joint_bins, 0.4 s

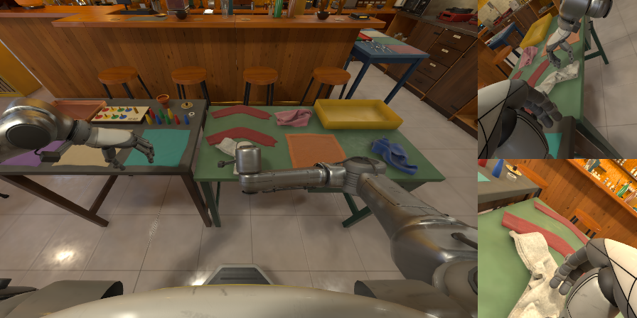R joints 53 31 -78 119 10 -94 93, 576 -11 870, 17 0 -99, 99 0 17, 39, tips 14 24 134, 25 78 135, 7 78 136, -11 79 132. L joints 8 87 -4 135 99 -58 -15, 461 342 1000, 0 0 -100, -50 87 0, 69, tips 12 -8 134, 25 -94 135, 7 -93 135, -11 -94 131. Torso joints 720. Base. Head 0 50. Camera 132 2 1414, 64 0 -77, 0 -100 0

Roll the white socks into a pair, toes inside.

116 125 105 125 67 126 143 105 128 127 128 128 129 128 128 129 128 128 129 128 128 128 128 128 128 128 128 170 128 128 128 128 128 128 128 128 128 128 128 128 128 128 128 128 128 128
